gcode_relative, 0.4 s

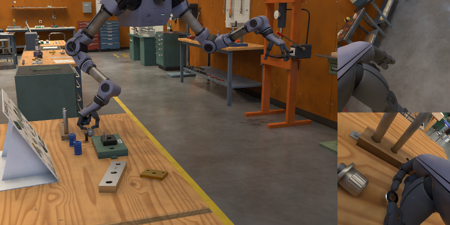R 33 -483 10, 1 0 -100, -72 -69 0, 10, tips 15 28 108, 22 62 109, 5 44 72, -11 40 64, -27 37 58. L 593 425 293, 0 0 -100, -100 0 0, 96, tips 15 12 123, 26 -105 124, 5 -106 125, -16 -106 122, -40 -102 103. Base. Camera 1474 -1772 571, -58 78 -25, 80 59 -1

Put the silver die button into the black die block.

T1 G91 G1 X0.1 Y0.1 Z16.2 A0.0 B0.0 C0.0 S0.0
T1 M100 (thumb) 0.5 2.5 -0.5
T1 M100 (index) 0.0 -2.6 -0.7
T1 M100 (middle) 0.0 0.1 -2.4
T1 M100 (ring) -0.1 1.2 -2.0
T1 M100 (little) -0.2 0.3 -1.2
